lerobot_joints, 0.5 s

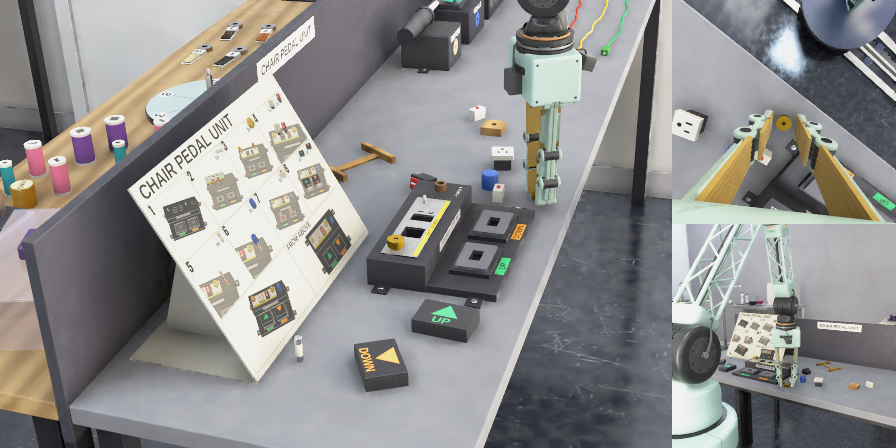R joints -3 34 132 0 14 -27, 582 30 33, 0 0 -100, -50 87 0, 38. Torso joints 97. Camera 274 1689 864, 33 -82 -47, -94 -35 -6
{"j1.pos": -3.1, "j2.pos": 34.1, "j3.pos": 132.4, "j4.pos": -0.3, "j5.pos": 13.8, "j6.pos": -26.6, "grip.pos": 22, "t1.pos": 97.3}

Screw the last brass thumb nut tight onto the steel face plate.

{"j1.pos": -3.1, "j2.pos": 34.5, "j3.pos": 132.4, "j4.pos": 0.1, "j5.pos": 13.3, "j6.pos": -27.1, "grip.pos": 0, "t1.pos": 97.3}
